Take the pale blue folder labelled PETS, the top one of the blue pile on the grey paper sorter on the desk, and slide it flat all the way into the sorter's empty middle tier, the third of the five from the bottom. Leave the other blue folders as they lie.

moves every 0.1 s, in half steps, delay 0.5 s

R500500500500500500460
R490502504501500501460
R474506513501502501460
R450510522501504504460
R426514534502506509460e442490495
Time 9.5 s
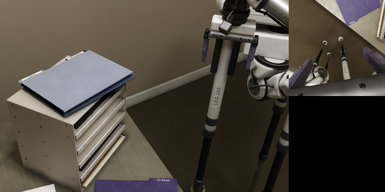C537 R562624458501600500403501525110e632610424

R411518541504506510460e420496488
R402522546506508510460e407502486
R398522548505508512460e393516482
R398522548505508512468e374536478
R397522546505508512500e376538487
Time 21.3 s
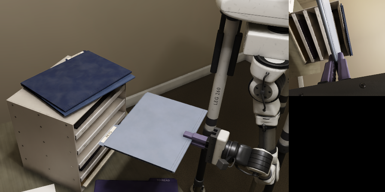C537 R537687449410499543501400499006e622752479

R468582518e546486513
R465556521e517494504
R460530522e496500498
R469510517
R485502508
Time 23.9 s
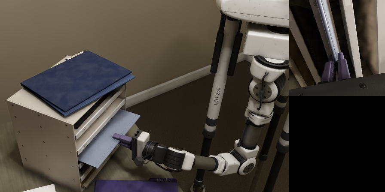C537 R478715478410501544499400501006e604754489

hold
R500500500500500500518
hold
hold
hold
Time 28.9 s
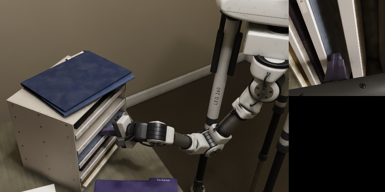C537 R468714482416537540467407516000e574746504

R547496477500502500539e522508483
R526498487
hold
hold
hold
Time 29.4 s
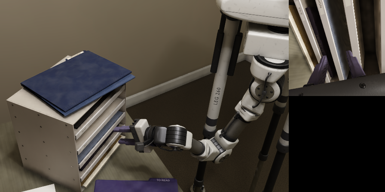C537 R486711474416537540467407516055e583750497

hold
R500500500
hold
hold
hold
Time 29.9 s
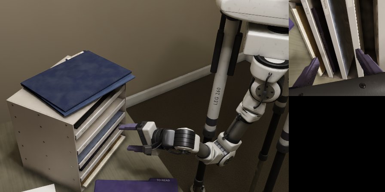C537 R489711472416537540467407516080e585751496

hold
hold
hold
hold
hold
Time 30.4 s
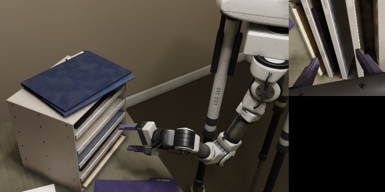C537 R489711472416537541467407516080e585750496

done
